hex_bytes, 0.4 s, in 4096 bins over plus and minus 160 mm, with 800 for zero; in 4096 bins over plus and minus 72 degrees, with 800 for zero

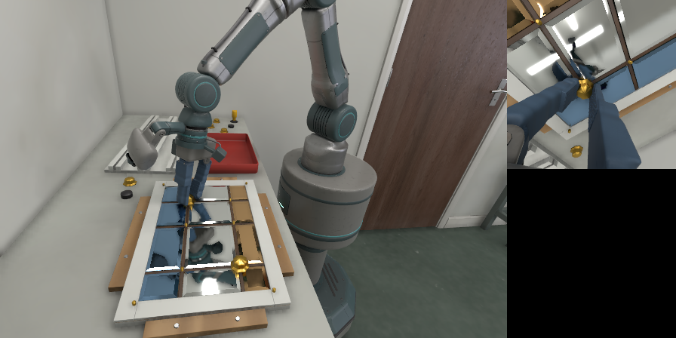R -135 372 518, -12 98 -16, -58 -20 -79, 22. Base. Camera 405, 4 48 88, 100 -8 0

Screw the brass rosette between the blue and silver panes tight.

7A67DE7F9802705CAFFFF800800800
